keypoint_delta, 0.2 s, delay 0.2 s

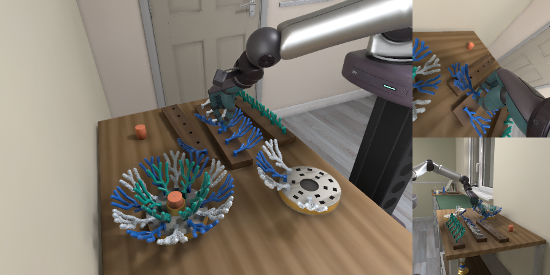R 23 362 607, 1 100 2, -66 0 75, 1, tips 15 34 124, 17 55 126, 6 45 63, -10 43 56, -22 42 51. Base. Camera 508, -3 57 82, 100 6 0

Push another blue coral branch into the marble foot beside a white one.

R608487412494500502490500480t502514496i502485494m500500500r500500500l501499500 B500500500
